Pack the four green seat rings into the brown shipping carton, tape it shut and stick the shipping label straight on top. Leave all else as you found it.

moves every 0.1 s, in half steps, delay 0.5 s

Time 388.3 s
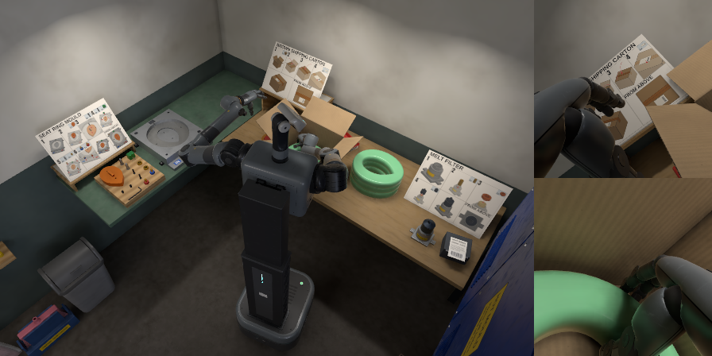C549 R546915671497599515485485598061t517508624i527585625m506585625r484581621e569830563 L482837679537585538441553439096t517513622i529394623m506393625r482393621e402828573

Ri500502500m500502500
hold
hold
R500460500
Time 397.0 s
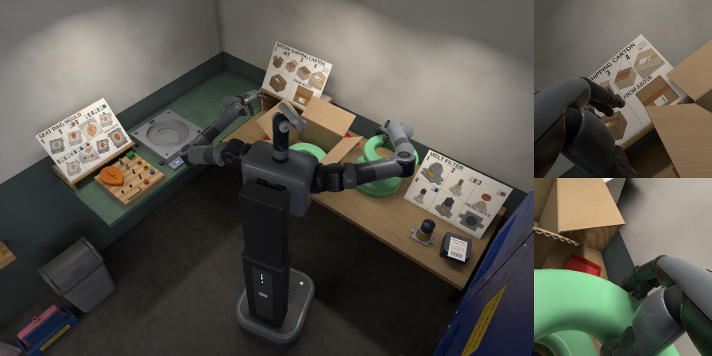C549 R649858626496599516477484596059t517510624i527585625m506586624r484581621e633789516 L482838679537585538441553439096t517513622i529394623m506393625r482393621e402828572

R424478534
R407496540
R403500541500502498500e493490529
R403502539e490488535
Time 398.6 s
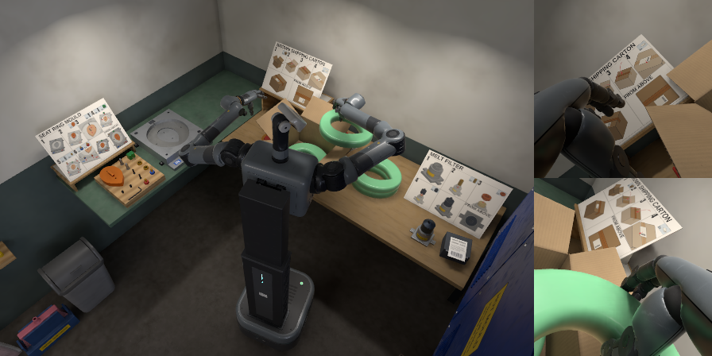C549 R588834652497599516479484596059t517510624i527585625m506586624r484581621e625777535 L482837679537585538441553439096t517513622i529394623m506393625r482393621e402828573

R407502538
R418514531500502500500
R435530525
R464554514
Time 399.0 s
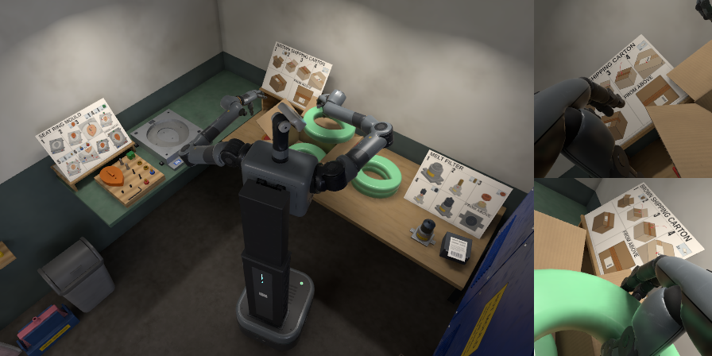C549 R567835662497599515480484597059t517510624i527585625m506586624r484581621e616779549 L482837679537585538441553439096t517513622i529394623m506393625r482393621e402828572

R487566505
R500548500e493522505
hold
R500498498
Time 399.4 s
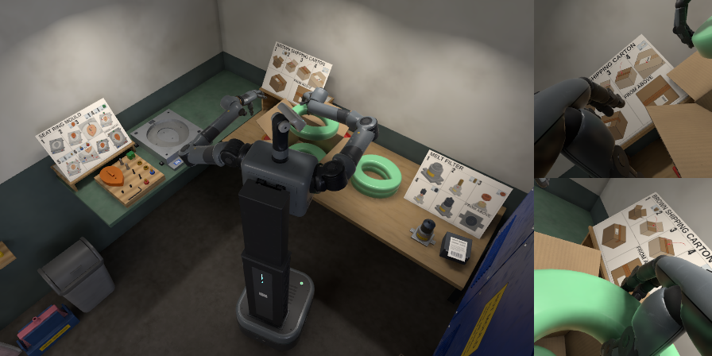C549 R548837670497599515481484597059t517510624i527585625m506586624r484581621e604781561 L482838679537585538441553439096t517513622i529394623m506393625r482393621e402828572

hold
hold
hold
R506524501498504500500
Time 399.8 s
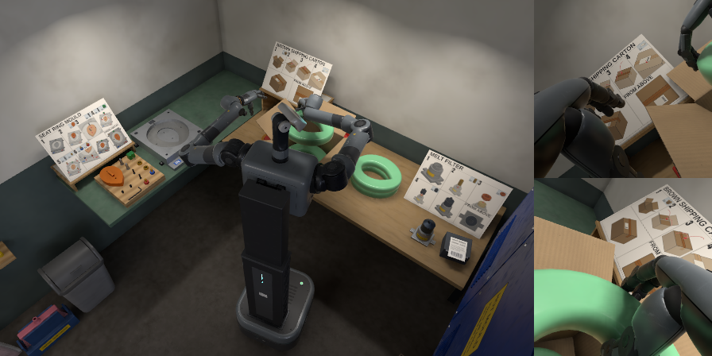C549 R545848671497599515481484597059t517510624i527585625m506586624r484581621e599788564 L482838679537585538441553439096t517513622i529394623m506393625r482393621e402828572

R508548501498506500500
R506558499498504500500
R504554500
R500556500500502500500
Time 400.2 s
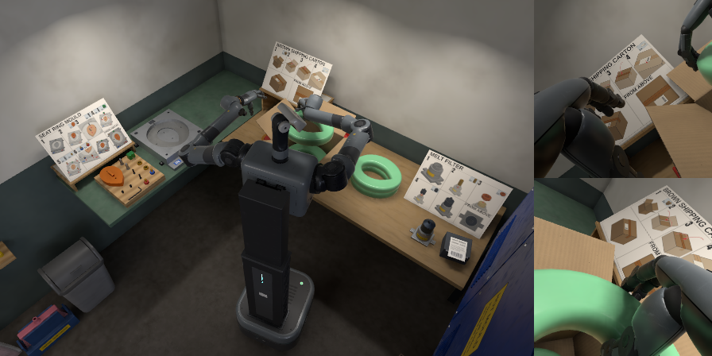C549 R545848671497599516481484597059t517510624i527585625m506586624r484581621e599788564 L482837679537585538441553439096t517513622i529394623m506393625r482393621e402828573

R500556500e490532501
R500558498e488530503
R500560498e488534499
R500566498e484542500
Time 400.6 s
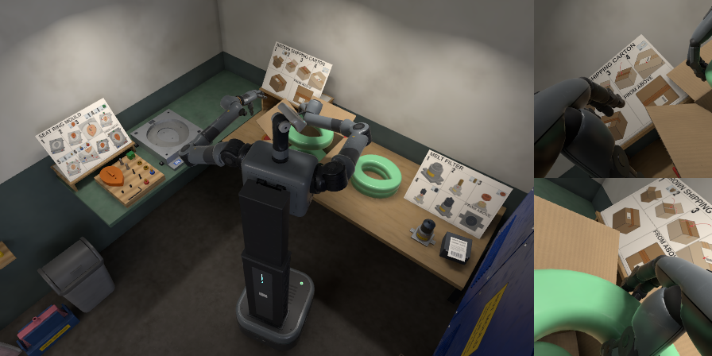C549 R546858671497599515484485598059t517510624i527585625m506586624r484581621e599793565 L482837679537585538441553439096t517513622i529394623m506393625r482393621e402828573

R500574500e478548500
R500580498e474552499
R500580498e470552497
R500580498e466552494
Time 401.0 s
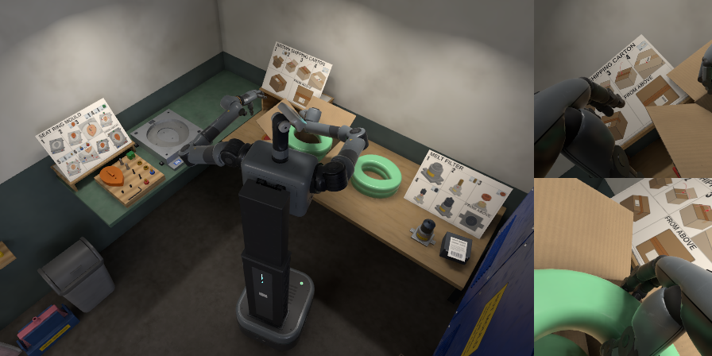C549 R546871671498599516485484598059t517510624i527585625m506586624r484581621e596801565 L482837679537585538441553439096t517513622i529394623m506393625r482393621e402828572

R498576500e460550496
R498562500e462540496
R500542498t502524496i499487499m500492499r500497500e472526497
R500520498t501508500i500496500m500497500r500499500
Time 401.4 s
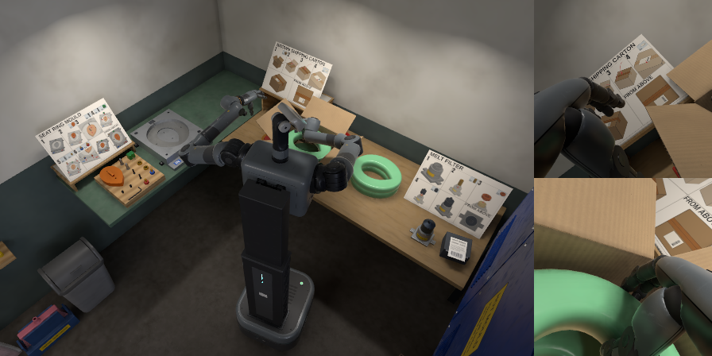C549 R547887671498599515485484598059t517510624i527585625m506586624r484581621e592811565 L482838679537585538441553439096t517513622i529394623m506393625r482393621e402828572

R500504498t500499500i500501500m500501500r500501500
Rt500499500m500501500r500501500
Rt500499500i500502500m500502500r500502500
Rt500499500i500502500m500503500r500503500
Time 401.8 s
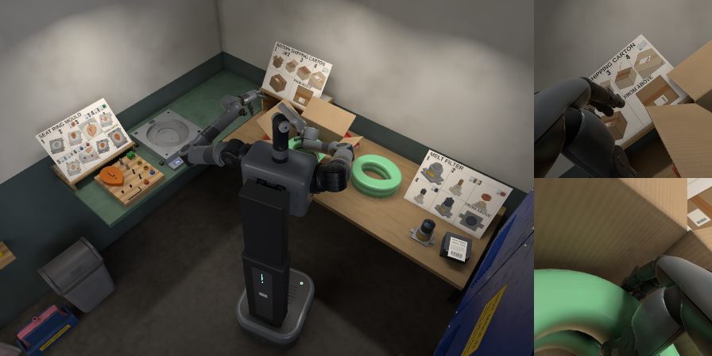C549 R546902671498599516485484598059t517510624i527585625m506586624r484581621e584822564 L482837679537585538441553439096t517513622i529394623m506393625r482393621e402828572

Rt500494500i501506500m500506500r499507500
Rt500491500i501509500m500508500r499510500
Rt500493500i501506500m500505500
Ri500501500m500501500
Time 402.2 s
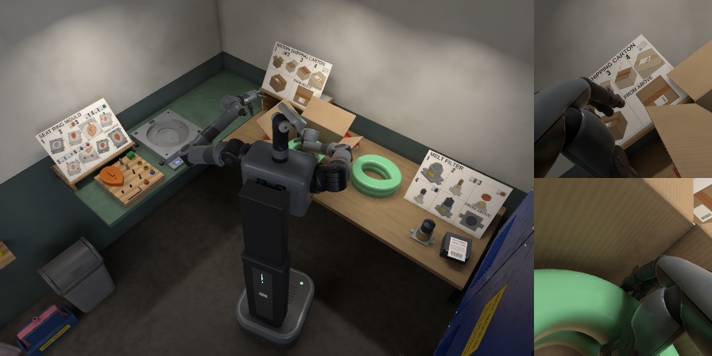C549 R546904671498599515485485598063t517508624i527587625m506587624r484582621e582823564 L482837679537585538441553439096t517513622i529394623m506393625r482393621e402828572

hold
Rt500501500
R500500500
hold
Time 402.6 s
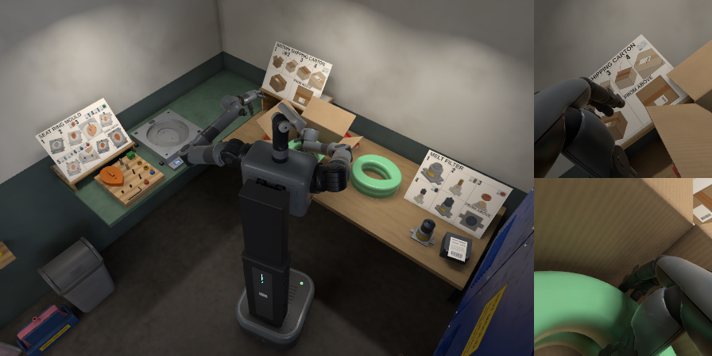C549 R546904671498599515485485598076t517501624i528594625m506594625r483591621e582823564 L482837679537585538441553439096t517513622i529394623m506393625r482393621e402828572

hold
R500456500
R500412500
R502390500
R500392498e543426507
R500392498e535422508
R500396496e532426502
